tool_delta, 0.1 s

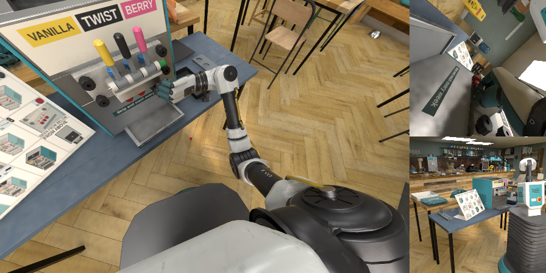R -147 343 358, -96 -6 29, -29 1 -96, 0, tips 17 41 124, 17 53 125, 6 44 68, -10 41 61, -22 40 55. Base. Head -20 52. Camera 1245, 6 89 45, 100 -7 0

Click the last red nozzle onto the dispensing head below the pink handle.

R497500500500500500500t499509496i501491497m500500500r500500500l501500499 B500500500
